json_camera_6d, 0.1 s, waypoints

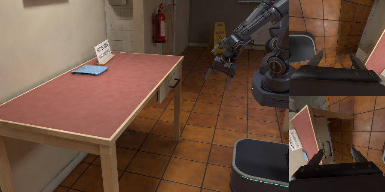R 522 -285 1913, -59 64 50, 73 68 0, 91. L 368 -75 1388, -24 75 62, -89 -42 17, 90. Base. Camera 1364, -2 -92 -38
{"right": {"position": [0.522, -0.285, 1.913], "rotation": [0.339, -0.366, 0.867, 0.733, 0.680, 0.000], "gripper": 0.091}, "left": {"position": [0.368, -0.075, 1.388], "rotation": [-0.387, 0.512, -0.767, -0.891, -0.420, 0.169], "gripper": 0.090}, "base": [0.000, 0.000, 0.000]}

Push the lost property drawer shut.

{"done": true}
